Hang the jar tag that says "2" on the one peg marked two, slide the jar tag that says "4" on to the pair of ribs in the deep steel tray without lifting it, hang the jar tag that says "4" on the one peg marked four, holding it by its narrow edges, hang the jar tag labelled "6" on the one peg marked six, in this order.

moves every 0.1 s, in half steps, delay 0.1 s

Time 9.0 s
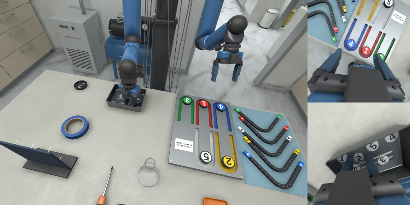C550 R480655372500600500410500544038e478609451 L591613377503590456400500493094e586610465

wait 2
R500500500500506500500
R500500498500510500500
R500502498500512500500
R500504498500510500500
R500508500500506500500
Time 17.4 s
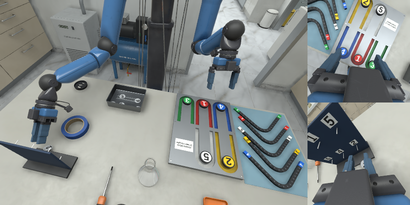C550 R398641308491560420412532534041e448602421 L583613364503590456400500493094e577610452

R503516506539486503500
R503518508543486504500
R505518507545484504500
R505518507545482504500
R503518508545484504500
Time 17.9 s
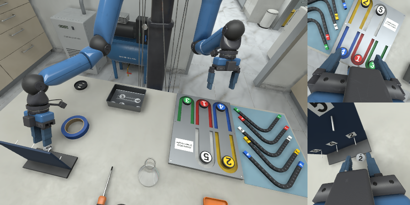C550 R399646310497586449406515530042e442594408 L583613364503590456400500493094e577610452

R505518507545484504500
R505514505541484505500
R503512506535488504500
R503508504525492504500
R503504504514494501500
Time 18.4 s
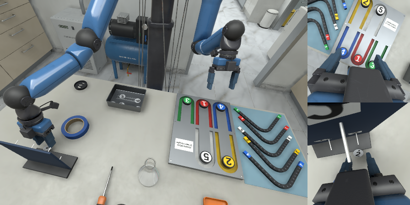C550 R400651311497598482402501521042e438579392 L583613364503590456400500493094e577610452

R502500502506498501500
R500498500
hold
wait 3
R498500502
hold
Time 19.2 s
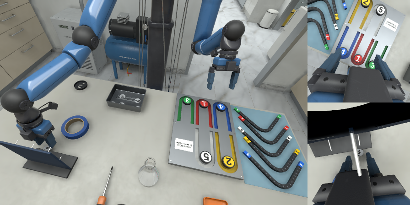C550 R400651311497599484402500520042e437577391 L583613364503590456400500493094e577610452

hold
hold
R502506500
R502514498
R499518496
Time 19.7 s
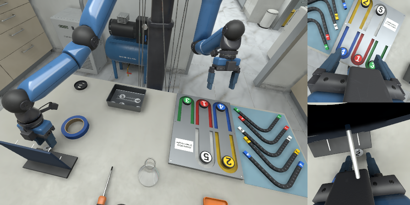C550 R400653311497599484402500520042e437577390 L583613364503590456400500493094e577610452

R499518496
R499514496
R500508498
R500502500
hold
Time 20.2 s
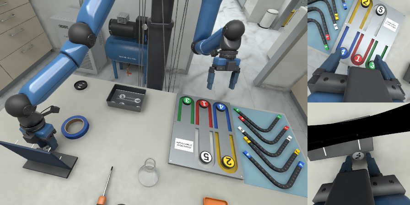C550 R400656311497599484402500520042e436573388 L583613364503590456400500493094e577610452

hold
R498500500500500500487
hold
hold
hold
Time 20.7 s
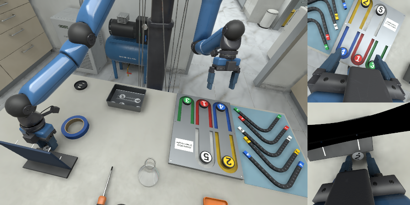C550 R400656311497599484402500520039e436573388 L583613364503590456400500493094e577610452

hold
hold
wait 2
R500490502
R500482502
R500478502490498502500
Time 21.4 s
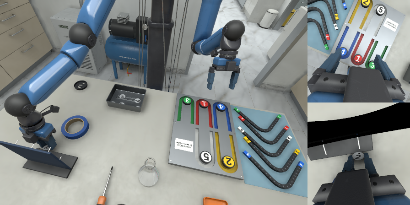C550 R400654311497599484402500520031e436575389 L583613364503590456400500493094e577610452

R498478502480494504500
R496482503472492505500
R496482499465492506500
R496484499463492509500
R495486497463490509500
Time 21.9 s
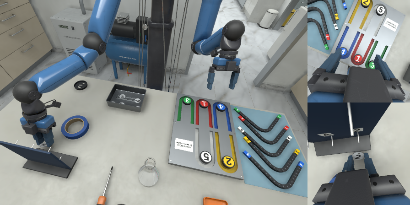C550 R399649311494591458401499513031e442592405 L583613364503590456400500493094e577610452

R495486497463490507500
R493486497461490507500
R495486497461490509500
R493486497463492509500
R495486497463492507500
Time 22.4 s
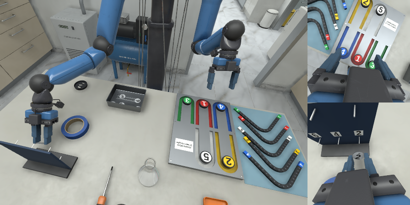C550 R398645310494570428400496505031e446600418 L583613364503590456400500493094e577610452

R496486499465492506500
R498490498472494505500
R498494498482496503500
hold
R500498500496498501500
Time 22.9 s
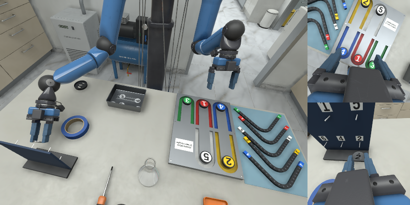C550 R397643310495552415400493501031e447603423 L583613364503590456400500493094e577610452

hold
R500500502500500500500
hold
R500500498
R498504490
R499510482
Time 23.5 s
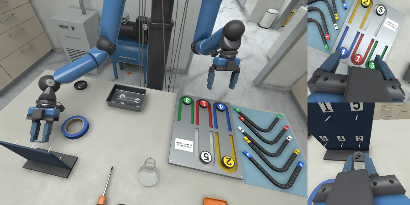C550 R397643309496552415400493501031e446602423 L583613364503590456400500493094e577610452

R498512476
R498512476
R496506480
R498504486
R498500488
